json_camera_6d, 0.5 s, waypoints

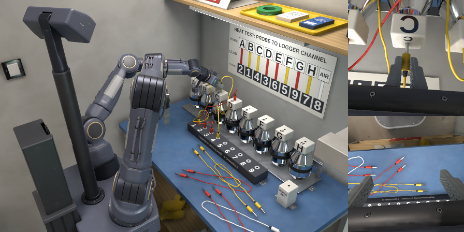R -62 -6 1291, 5 84 53, -55 -42 72, 110. L 241 -159 1687, 67 32 68, -53 -43 73, 13. Base. Camera 1030, -5 -84 -54
{"right": {"position": [-0.062, -0.006, 1.291], "rotation": [-0.834, 0.328, -0.444, -0.550, -0.424, 0.719], "gripper": 0.110}, "left": {"position": [0.241, -0.159, 1.687], "rotation": [-0.523, 0.843, 0.121, -0.531, -0.434, 0.727], "gripper": 0.013}, "base": [0.000, 0.000, 0.000]}

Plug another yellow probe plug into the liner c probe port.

{"right": {"position": [-0.062, -0.006, 1.291], "rotation": [-0.834, 0.327, -0.445, -0.550, -0.424, 0.719], "gripper": 0.110}, "left": {"position": [0.242, -0.147, 1.694], "rotation": [-0.524, 0.844, 0.119, -0.532, -0.432, 0.728], "gripper": 0.000}, "base": [0.000, 0.000, 0.000]}
